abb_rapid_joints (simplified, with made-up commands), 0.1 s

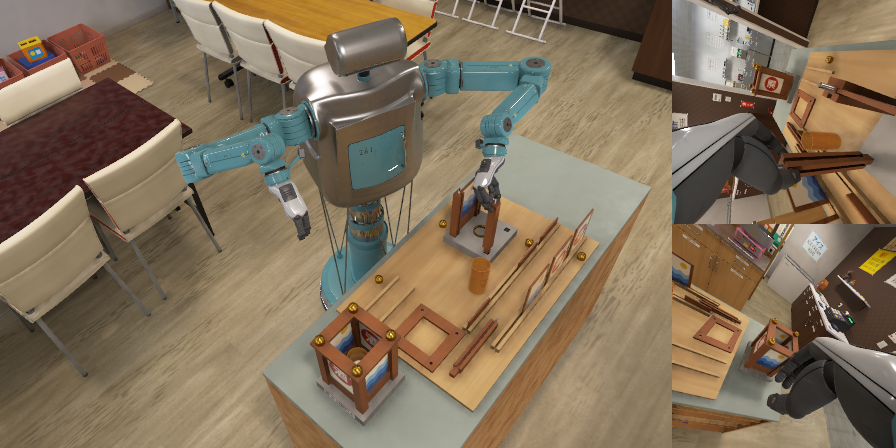R joints 111 87 -74 129 85 -85 42, 400 -360 1156, 0 0 -100, 100 0 0, 19, tips 15 30 125, 21 64 126, 4 64 125. L joints 99 62 -92 127 64 -50 -5, 491 182 1047, 48 17 -86, -34 94 0, 8, tips 15 -31 124, 15 -63 125, 6 -45 63. Torso joints 319. Base. Camera 1279 -565 2101, -65 22 -73, 42 90 -10
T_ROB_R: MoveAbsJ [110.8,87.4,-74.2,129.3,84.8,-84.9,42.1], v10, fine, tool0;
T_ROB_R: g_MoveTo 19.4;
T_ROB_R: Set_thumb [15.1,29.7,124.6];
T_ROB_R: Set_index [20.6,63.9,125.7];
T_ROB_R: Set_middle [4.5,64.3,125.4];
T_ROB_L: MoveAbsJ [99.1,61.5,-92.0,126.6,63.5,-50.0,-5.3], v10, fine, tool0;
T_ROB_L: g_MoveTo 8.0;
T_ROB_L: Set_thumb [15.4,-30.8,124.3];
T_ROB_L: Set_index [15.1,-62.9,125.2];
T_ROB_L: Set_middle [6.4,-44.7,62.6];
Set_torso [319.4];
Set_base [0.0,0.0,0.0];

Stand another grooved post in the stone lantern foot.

T_ROB_R: MoveAbsJ [110.7,87.4,-74.2,129.4,84.7,-84.8,42.1], v10, fine, tool0;
T_ROB_R: g_MoveTo 19.9;
T_ROB_R: Set_thumb [15.0,30.0,124.6];
T_ROB_R: Set_index [20.1,64.3,125.7];
T_ROB_L: MoveAbsJ [99.7,61.5,-93.7,126.6,62.8,-49.0,-4.7], v80, fine, tool0;
T_ROB_L: g_MoveTo 0.0;
T_ROB_L: Set_thumb [16.8,-53.6,116.4];
T_ROB_L: Set_index [18.9,-39.5,116.3];
T_ROB_L: Set_middle [6.4,-44.8,62.7];
Set_base [0.1,-0.1,0.0];
